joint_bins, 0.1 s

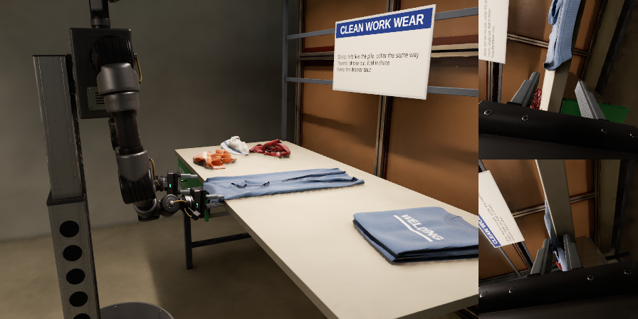R joints 5 11 -82 70 72 -2 -59, 429 -93 820, 99 11 -8, -8 -1 -100, 20. L joints 6 24 -94 76 78 -2 -52, 386 160 817, 98 -21 -7, -7 2 -100, 60. Torso joints 875. Base. Camera 14 -1445 1340, 33 91 -24, 94 -35 -1

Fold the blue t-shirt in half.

128 128 128 128 128 128 128 0 128 128 128 128 128 128 128 139 128 128 128 128
